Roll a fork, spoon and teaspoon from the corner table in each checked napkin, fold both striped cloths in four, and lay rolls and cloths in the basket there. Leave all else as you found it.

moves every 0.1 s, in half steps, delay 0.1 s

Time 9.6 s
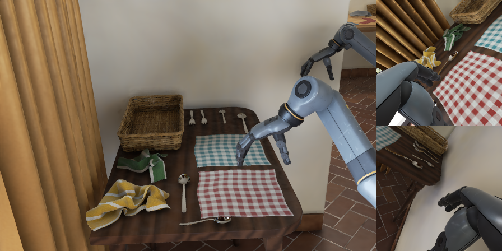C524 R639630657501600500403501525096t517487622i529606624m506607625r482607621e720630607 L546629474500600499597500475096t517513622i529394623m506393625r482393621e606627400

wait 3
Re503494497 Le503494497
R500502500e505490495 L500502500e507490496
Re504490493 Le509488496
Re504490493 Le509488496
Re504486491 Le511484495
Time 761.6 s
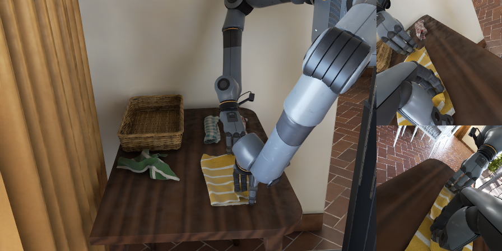C524 R536655538500600500509500400000t516536622i523544622m506548625r487547621e546542618 L538662485500600500500500400044t517484624i526423625m506423624r485423621e561547411

hold
L500496498t500497500i500503500m500502500r500502500
L502490496t500495500i500504500m500504500r500504500
R500498500 L501484492t500498500i500501500m500500501r501506500
L501480488t500491499i500504500m500502500r501506500
L500476482500498500500t500499500i500501500m500502500r500501500
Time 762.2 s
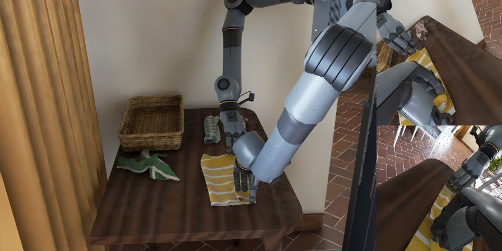C524 R536655538500600500509500400000t516536622i523544622m506548625r487547621e546542618 L538660484500600500500500400038t517480624i526426625m506425624r485427621e562545410

L499472476500496500500t500494499i500504499r500503500
L497464460500492500500t500503500i500499500r500498500
R500498500 L496456444500490500500
L494448428502490500500
L493446422502490500500
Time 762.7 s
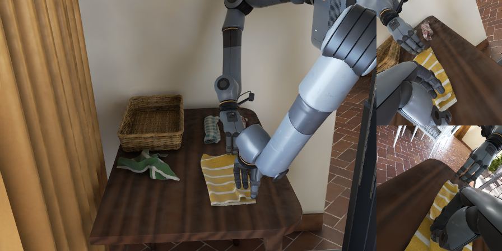C524 R536655538500600500509500400000t516536622i523544622m506548625r487547621e546542618 L537651475500600500505500400034t517478623i526428625m506427624r485428621e568536404

L496466450
L498490484
hold
hold
hold
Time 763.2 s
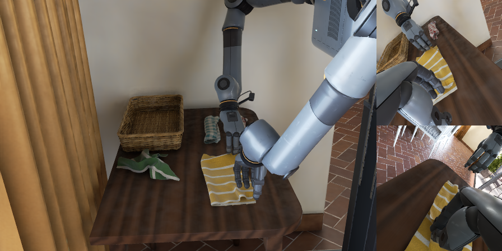C524 R536655538500600500509500400000t516536622i523544622m506548625r487547621e546541618 L536644464500600500510500400035t517479623i526427625m506427624r485427621e576529399

R502498498508500501500 L500500500500498500500
R502498498518500502500
R500498498522502501500
R500498498522502501500 L500500498
R500498500522500499500
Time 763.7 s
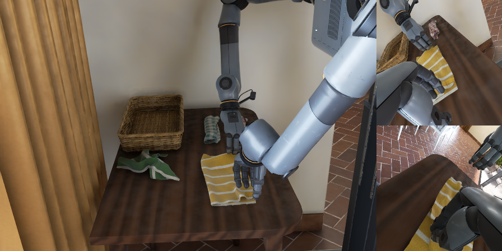C524 R536655538500599511508511401000t516536622i523544622m506548625r487547621e540535611 L536644464500600500511500401035t517479623i526427625m506427624r485427621e575529399

R500498500522500499500
R502498500522502501500
R500498498520502502500e479462424
R500498498520502502500e487472439
R502500500522500501500e491476443
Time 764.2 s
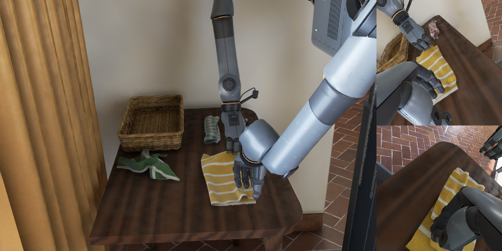C524 R536654539499595531507531405000t516536622i523544622m506548625r487547621e532523590 L536644464500600500511500401035t517479623i526427625m506427624r485427621e576529399

R504502504524500501500e495484436
R502500500522502501500e497482436
R502498498522502499500e500482432
R500500498522502499500e502486431
R502500500522502501500
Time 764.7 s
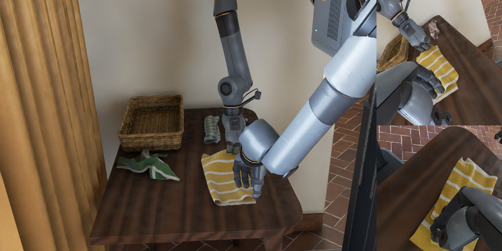C524 R536654539499587550506550414000t516536622i523544622m506548625r487547621e530518573 L536644464500600500511500401035t517479623i526427625m506427624r485427621e576529399

R500498500520500502500e510488430
R502500500512500501500
hold
hold
hold
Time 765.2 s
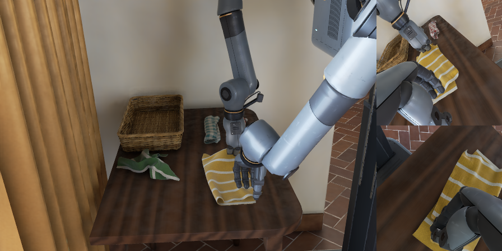C524 R537653540499579562505562421000t516536622i523544622m506548625r487547621e532516560 L536644464500600500511500401036t517479623i526427625m506427624r485427621e576529399

hold
R500500500
hold
R500502500
R500508496
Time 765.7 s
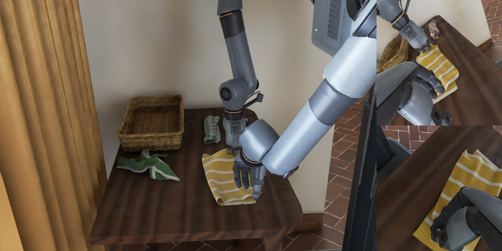C524 R537654540499579561505561421000t516536622i523544622m506548625r487547621e532516560 L536644464500600500511500401036t517479623i526427625m506427624r485427621e576529399

R499510494e497514508
R499510492e496516515
R499510494e497518508
R499510492e497514510
R499508492498500500500e496516519
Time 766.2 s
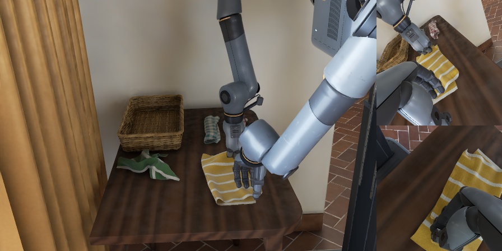C524 R536656538499579561505561421000t516536622i523544622m506548625r487547621e531520561 L536644464500600500511500401036t517479623i526427625m506427624r485427621e576529399

R499508490496500500500e496518519
R499508490496500500500e496518521
R499508490496500500500e496516521
R499508490494500501500e496516521
R499506490e498518518
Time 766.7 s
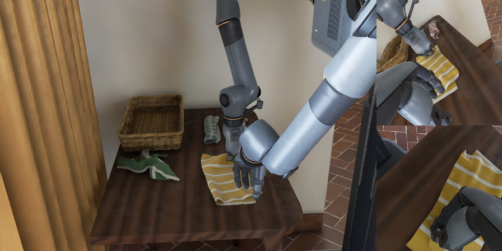C524 R536658536499581559505559420000t516536622i523544622m506548625r487547621e530524566 L536644464500600500511500401036t517479623i526427625m506427624r485427621e576529399

R499506492496500498500e499516522
R499506494492500499500e499516526
R500506496490500499500e499520542
R500502496486500500500
R502502500484500500500
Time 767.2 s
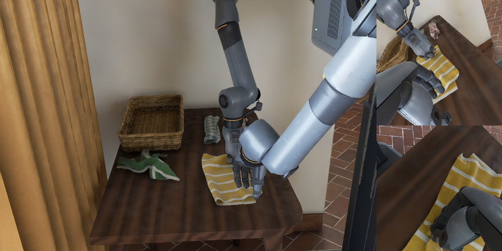C524 R536660533499584554505554416000t516536622i523544622m506548625r487547621e530529574 L536644464500600500511500401036t517479623i526427625m506427624r485427621e576529399

R498500500484500502500e507520558
R500504500482500500500
R500504502482500500500e513526559
R500502502488500499500
R500500502494500499500
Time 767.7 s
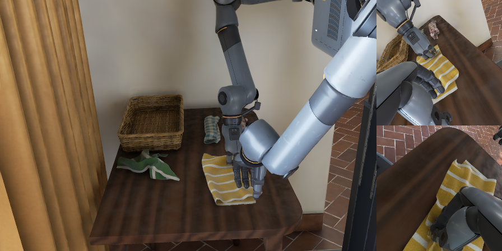C524 R536661532499592540505540408000t516536622i523544622m506548625r487547621e532535589 L536644464500600500511500401036t517479623i526427625m506427624r485427621e576529399

R500500498
hold
hold
hold
R500500504492500501500 L511512539t500499500r500503500
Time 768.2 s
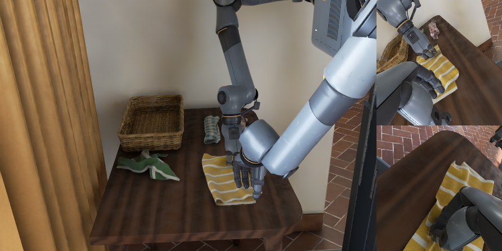C524 R536661532500593537505537407000t516536622i523544622m506548625r487547621e532536591 L536644464500600500511500401036t517479623i526427625m506427624r485427621e576529399

R501500506484500500500 L521524574t500492499i500504500m500502500
R501500510480500500500 L524528584t500498500i500502500r500501500
R501502510480500500500 L521526578t500494499i500504499r500501500
R503502508480500498500 L520524566504500502500t501485497i499509498m500505499
R503502508480500498500 L519524556512500501500t500499500i500501500m500501500
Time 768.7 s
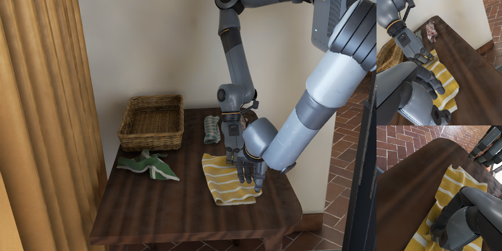C524 R536661533499597525505525403000t516536622i523544622m506548625r487547621e537540602 L541649480500600500511500401029t517475623i526430624m506429624r485430621e568536404

R503502510480500500500 L516522549520502502500t500506501i500497501
R503504512480500500500 L513520543527502503500m500499501
R504504516480500500500 L510520537531500505500
R504504516480500500500 L505518528529498505500
R503504512 L504512516518498502500
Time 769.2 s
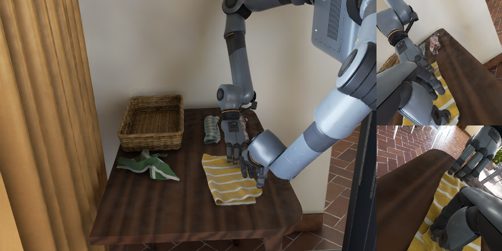C524 R537662536500600504505504400000t516536622i523544622m506548625r487547621e546547617 L545656495498597522510522403029t517476623i526430625m506430625r485431621e579558404

L500504504506500501500
hold
hold
hold
hold
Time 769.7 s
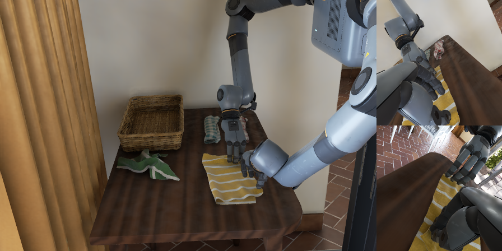C524 R537663537500600501505501400000t516536622i523544622m506548625r487547621e547548617 L545657496497596527510527404029t517476623i526430625m506430625r485431621e581560404

hold
hold
L500498500
hold
hold
hold
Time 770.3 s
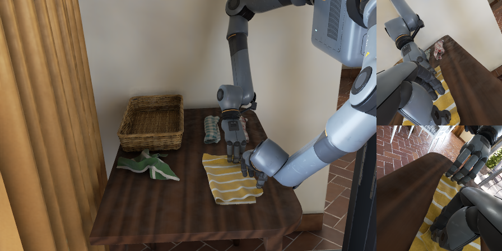C524 R537663537500600501505501400000t516536622i523544622m506548625r487547621e547548617 L545657496497596527510527404029t517476623i526430625m506430625r485431621e581560404

L500508500
R500502498 L500516500
R500504498 L500516500
R500504500 L500512500
R500504500 L502510500
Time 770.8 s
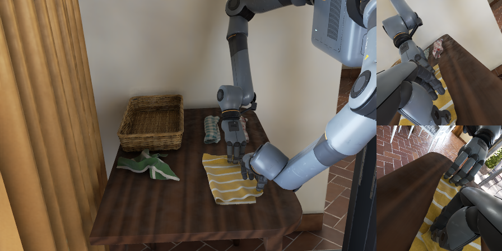C524 R537663537500600501505501400000t516536622i523543622m506548625r487547621e547548617 L545660496497596527510527404029t517476623i526430625m506430625r485431621e581562405

L500510500
R500506500 L500508500
L500506500
R500506502
hold
Lt500501501
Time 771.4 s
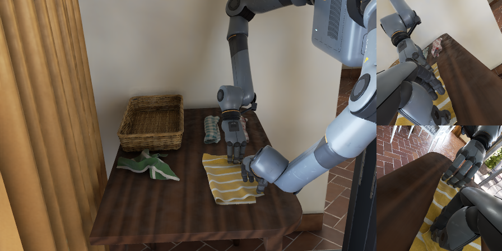C524 R537663536500600500505500400000t516536622i523543622m506548625r487547621e547548617 L545661496497596527510527404029t517475623i526430625m506430625r485431621e581563406

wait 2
L499504494
L499504488500502500500
L498502486t499503500
L498502486500502500500
L498502484500502500500
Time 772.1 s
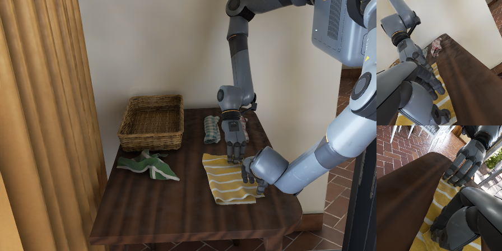C524 R537663536500600500505500400000t516536622i523543622m506548625r487547621e547548617 L545661494497596527509527404028t517474623i526430625m506430625r485431621e581563405

L496502486500504500500t500504501
L496502486
L496502486500502500500
L496502486500504500500
L494502487t499505501
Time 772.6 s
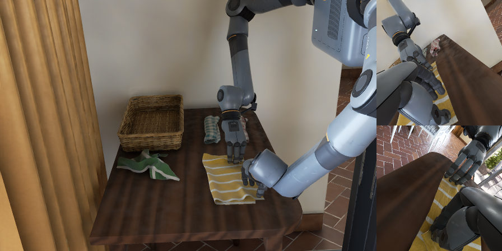C524 R537663536500600500505500400000t516536622i523544622m506548625r487547621e547548617 L544661491498596527506527404027t517474624i526430625m506430625r485431621e581561405

L492502487500504500500t499506500
L492502487500504500500
L492502487500504500500
L492502487500504498500t499506501
hold
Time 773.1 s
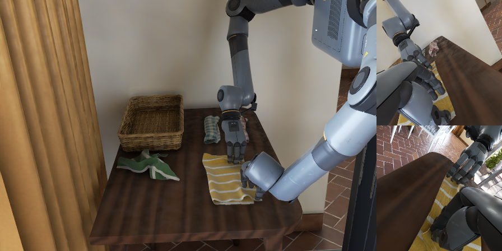C524 R537663536500600500505500400000t516536622i523544622m506548625r487547621e547548617 L543661488499596528502528404029t517476623i526430625m506430625r485431621e580560405

L496502496
hold
hold
R500506504i499493497m500494497r500501500 Lt499506501
R501506508t502507498i501506502m500504499r499509501
R499506510t501488501i502524504m500520501r498527503 Lt499507501
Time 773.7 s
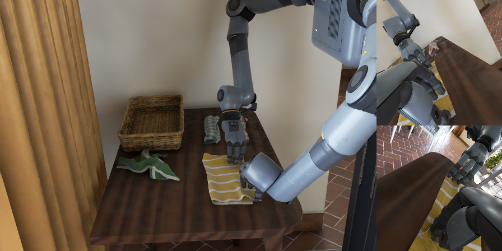C524 R537663536500600500505500400000t516536622i523544622m506548625r487547621e547548617 L542661487500596527502527404028t517475623i526430625m506430625r485431621e579560405

R499506510t501474502i503537502m500531502r497533500
R501506508t501475501i504537500m500530500r498525499
R501508506500500498500i503531498m500517498r499511498
R501508506i502523498m500510498r500504499
R501506506t500498500i502515498m500503499r500502499
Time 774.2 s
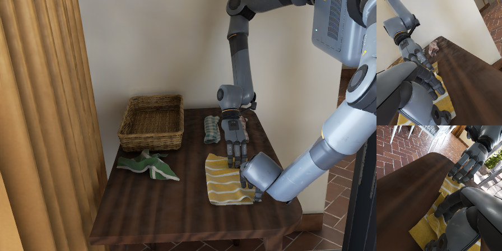C524 R537663538500600500505500400052t517512624i527579624m506582625r484582622e548547618 L542661487500596527502527404030t517477624i526430625m506430625r485431621e579559405

R501504508
R499502508i500504500m500498500
R499502508i500500501 Lt500505500
R499502506i500497502m500497501
R499502506i499495502
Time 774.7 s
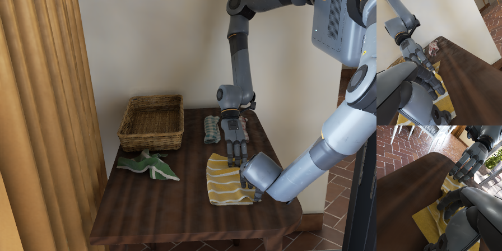C524 R537663540500600500505500400063t517510624i528594623m506586624r484584621e548547619 L542661487500596527502527404030t517477624i526430625m506430625r485431621e579559405

R499502508i499493501m500497500
R499504510i499493501
R501504508i499492501m500498500
R501504508i499493501m500501500 Lt500504501
R499504508i499493500m500501500 Lt500503501
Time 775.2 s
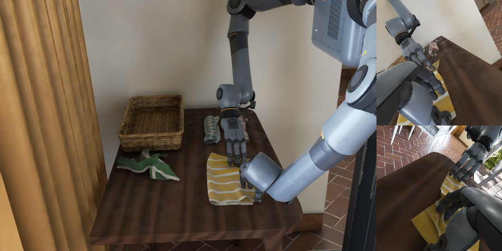C524 R537663542500600499505499400059t517510624i527588624m506583625r484584621e549546620 L542661487500596527502527404030t517477623i526430625m506430625r485431621e579559405

R499504508i499493500
R499504508
Ri499495500
Lt500503500
hold
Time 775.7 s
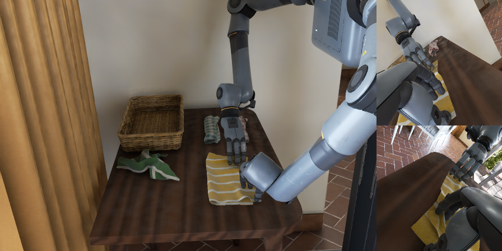C524 R537663543500600499505499400057t517510624i527583625m506583625r484584621e549546620 L542661487500596527502527404030t517477624i526430625m506430625r485431621e579559405

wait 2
R501504506t500505500i499494500m500495500r500495500 L502500502t500509501i500495500m500495500r500494500
R501502506i499495500 L502498502
R501498506i500495500m500495500r500495500 L500494500t500509500
R498494504t500504500i500495500m500495500r500495500 L500492500r500499500
R498488502t500504500 L500488502t500503500
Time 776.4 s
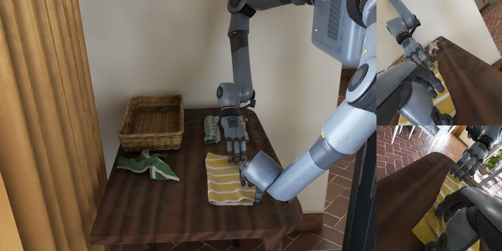C524 R537662544500600500505500400046t517515624i526577625m506577625r485578621e549545621 L542660487500596527502527404044t517486624i526425625m506425625r485425621e579558404

R498484502t500499500i500499500m500499500r500497500 L500484502498500500500t500497500
R496480504500504500500t500505500i500497500m500498500r501494500 L500480498490502501500t500495500
R489474505500506500500t500502500i500499500m500499500r500499500 L497476494482502500500
R473462509500508500500t500505500i500497500m500498500r500497500 L493468489478504501500
R459450513500510500500t500500499i500501500m500501500r500503500 L488464481476504501500
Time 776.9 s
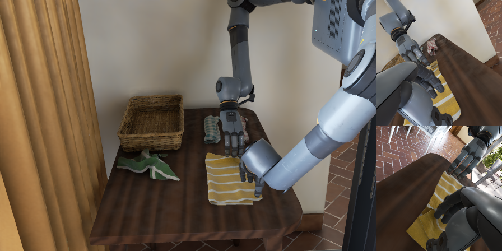C524 R534655545500600500501500400038t517519624i526574625m506574625r485573621e549539623 L542654485499599516500516401040t517482624i526425625m506425625r485425621e574549403

R446440516500510500500t500499500m500501500r500502500 L485458476476502499500
R445440514500508500500 L485458474476502499500
R465462510500506500500 L490474483484502500500
R488486503 L497490494
R500498500
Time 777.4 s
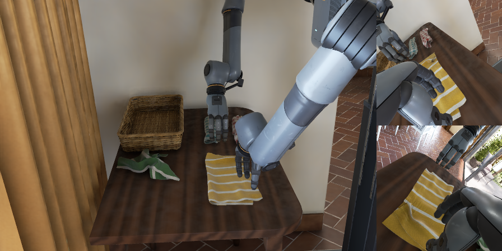C524 R524644549500600500494500400040t517518624i526575625m506575625r485575621e547526621 L539646480500600500498500400040t517482624i526425625m506425625r485425621e566535405

hold
hold
hold
L500502500
L500502500
hold
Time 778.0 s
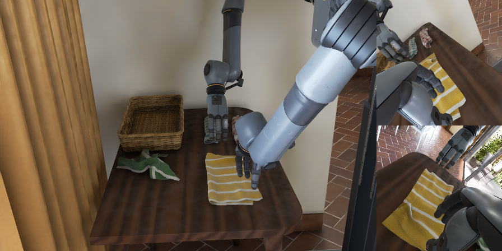C524 R524644548500600500495500400040t517518624i526575625m506575625r485575621e547526621 L539646480500600500498500400040t517482624i526425625m506425625r485425621e566535405

hold
R478508468t500498500i500502500m500502500r500502500 L498506534500502500500t500502500i500498500m500498500r500498500
R458518436 L498512567
R455524423r500502500 L495518577500504500500
R461528424 L492522573500504500500
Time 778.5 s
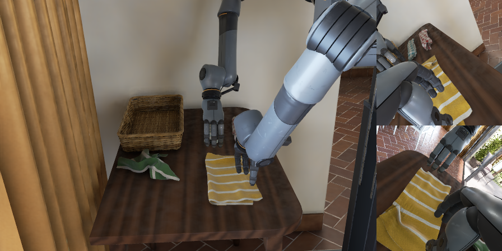C524 R518647540500600500495500400043t517517624i526576625m506577625r485576621e542528615 L539648489500600500497500400043t517483624i526424625m506424625r485423621e561537409

R471530423 L496526573
R479532426 L500528570500502500500
R488540427498500502500 L500534566
R494544432 L497538561502500502500
R497528458 L498524538
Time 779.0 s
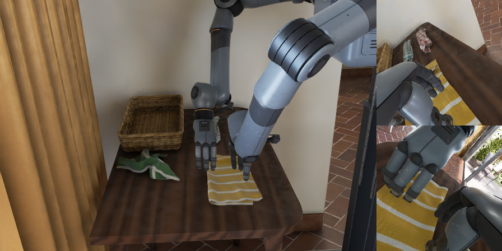C524 R512657519501600500495500400044t517517624i526577625m506577625r485577621e535539597 L538656509500600500495500400043t517483624i526424625m506423625r485423621e549545424

R499508488 L499506512502500500500
R500500500
R500498502498500500500
L502500498
hold
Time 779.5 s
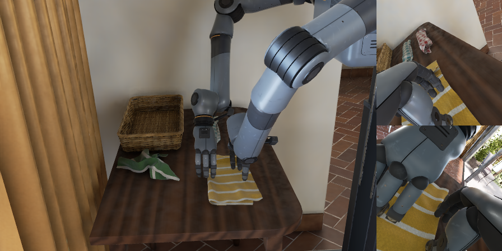C524 R512659515500600499495499400044t517517624i526577625m506577625r485577621e534544593 L537658512500600501495501400043t517483624i526423625m506423625r485423621e548549427

hold
hold
R504510500 L502510504
R504520500 L505518507
R502522500 L505518506
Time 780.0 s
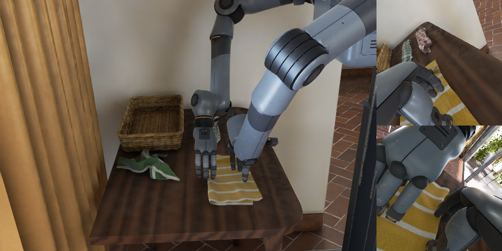C524 R512660515500600499495499400044t517517624i526577625m506577625r485577621e535545593 L538660512500600501495501400043t517483624i526423625m506423625r485423621e548550427

R500518500 L500514502
R502512500 L500512500
R502510500 L500510500
R500510502 L500510500
R500512502t501501500 L500512500t500499500i500499500m500499500
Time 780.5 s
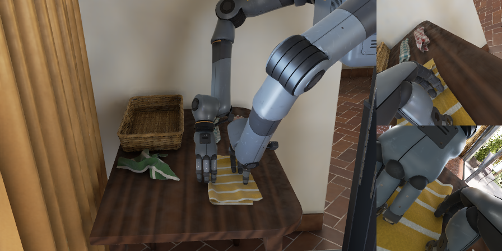C524 R512663515500600499495499400045t516516624i526577625m506577625r485577621e535548592 L538662513500600501495501400044t517484624i526424625m506424625r485423621e549553428

hold
L500512498m500498500
hold
Rt501502500 Lt501498500i500498501
hold
Rt501504500i500497500m500497500r500497500 Lt501496500i500501501m500501501r500502500
Rt501505500i500495500m500495500r500495500 Lt500494500i500505500m500504500r500505500
R500512500m500495500r500495500 L500512500m500505500
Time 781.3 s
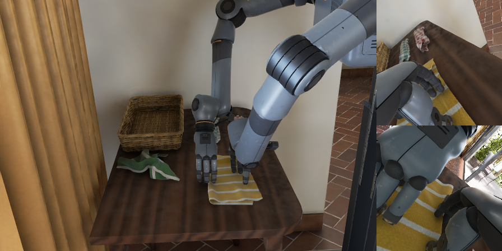C524 R512664515500600499495499400044t516516623i526576625m506576625r485576621e535548592 L538663513500600501495502400044t517484624i526425625m506424624r485424621e549553428

Ri500495500m500495500r500495500 Lt500495500i499506500m500505500r500504500
R500512498t501501500i500495500m500495500r500495500 L500512498t501495500m500505500r500504500
Ri500495500m500495500r500495500 L500512498t501495500i499506500m500505500r500504500
R500512498i500495500m500495500r500495500 L498512498t501494500i499506500m500505500r500504500
Rt501502500i500495500m500495500r500495500 Lt500494500i499507500m500505500r500504500
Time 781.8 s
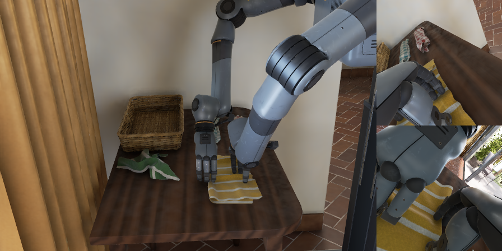C524 R512664515500600499495499400037t516514623i525568625m506568625r486567621e535548591 L538662514500600502495502400032t516480624i526430625m506432624r485431621e548553429

Ri500495500m500494500r500495500 Lt500494500i499507500m500505500r500504500
R500512500i500495500m500494500r500495500 L500514498t500494499i499507499m500505500r500504500
Ri500495500m500494499r500495500 Lt501493499m500505500r500504500
Ri500495500m500494499r500495500 Lt501494500i500501500m500505500r500504500
Ri500495500m500494500r500495500 L500512496m500505500r500504500
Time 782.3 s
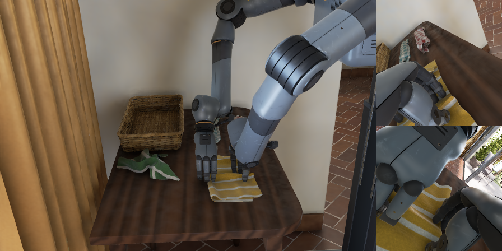C524 R512663514500600499495499400031t516513623i525561625m506560625r486559621e535548591 L538663514500600502495502400018t516473623i525438625m506440624r486438621e548554429

Ri500495500m500495500r500495500 Lt501495500i500499500m500505500r500504500
R500512502i500495500m500495500r500495500 Lt501493500m500505500r500504500
R500512502i499495500m500494500r500494500 Lt501493500m500506500r500504500
Ri499494500m500494500r501494500 Lt501498499m500506499r500505500
Ri499494499m500494499 Lm500506499r500505500
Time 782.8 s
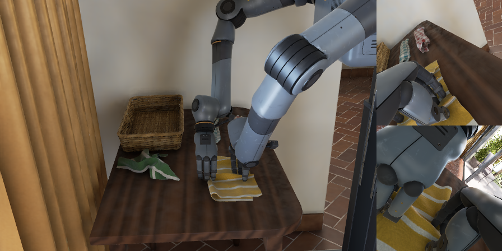C524 R512663514500600499495499400023t516514623i524554625m506553625r487552621e535549591 L538662514500600501495501400012t516470625i525438624m506445625r487443621e548553429

R498510504t500507500i500497499m500498499 L500512498t501489497i500503499m500502498
Rt501519498i499493497m500496498 L500510498t502477493i499509497m500505497
R500508502t502530494i499488495m500494497 L500508498t504468488i499514495m500507496
R500506500t504536489i499483492m500490495 L500506498t504471487i499513495m500509496
R498502500i499484492m500492496 L500504498
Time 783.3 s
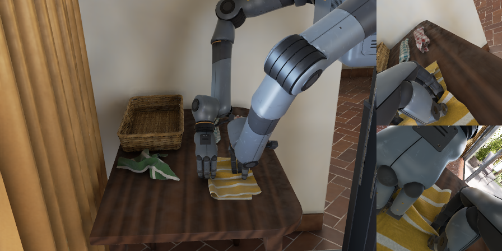C524 R512664514500600499495499400002t517528622i523546623m506546623r487548621e535548591 L538663514500600501495501400001t516462622i524443623m506446624r487448621e548553429

R498500502t503526490 L502502498
R498500502t503527490 L502502498
R498500500 L502502498t504473488
Lr500501500
R498500500t504527489 Li499511496m500512495
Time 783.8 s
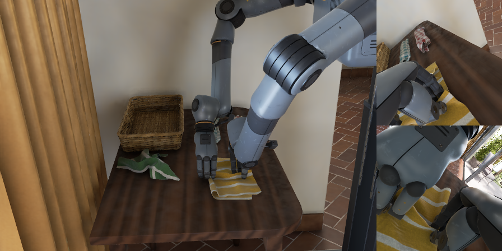C524 R512663514500600499495499400000t517531622i523547624m506546624r487548621e535548592 L538662514500600501495501400000t516461622i524444623m506445625r487448621e548553429

hold
Lt505473487i499512495m500513494r500502500
hold
Li499512495
hold
R500500500 L502502500
R500492500 L502494500
R500484500 L504486498
R498480500 L502482498
R500478500 L502480500
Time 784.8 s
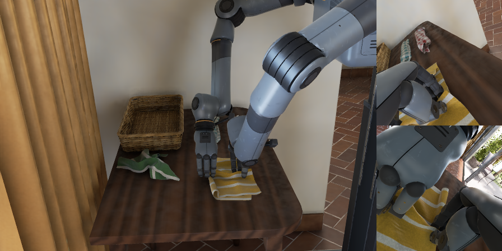C524 R512662514500600499495499400000t517532622i523547624m506546624r487548621e535547592 L538661514500600501495501400000t516461622i524444623m506445626r487449622e548551429

R500478500 L502480500
R500478500 L502482500
R498480500 L502482500
R500482500 L502482500
R500488500 L502488500
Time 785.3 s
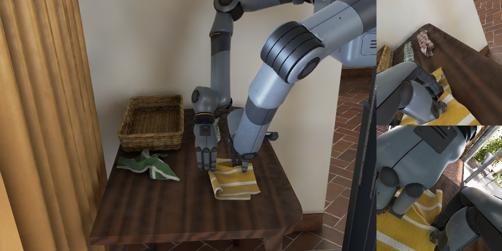C524 R512656514500600499495499400000t517532622i524547624m506546624r487548621e534542594 L538655514500600501495501400000t516461622i524444623m506445626r487449622e546546428

hold
hold
hold
hold
R498478500 L500478500
R500456498502498500500 L500456500498498500500
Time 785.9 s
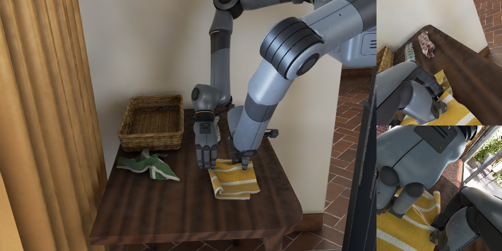C524 R512654514500600499495499400000t517532622i524547624m506546624r487548621e534541594 L538653514500600501495501400000t516461622i524444623m506445626r487449622e546545428

R500448496502496500500 L500450498498496500500
R502450496 L500452496
R499450494500496500500 L499452494498496500500
R499450492 L499452492
R501450488502498500500 L499450490500498500500
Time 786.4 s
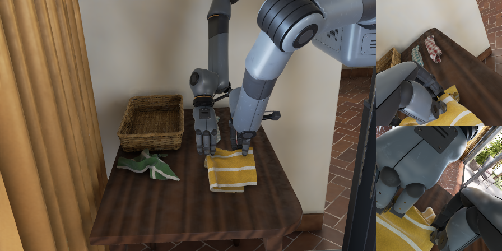C524 R512640513500600499498499400000t517532622i524547624m506546624r487548621e532528594 L538640513500600500498500400000t516461622i524444623m506445626r487449622e544532427

R502448484 L500450486
R504450479 L500450480
R503454475 L501454476
R501464472 L501464472
R498474468 L501476470
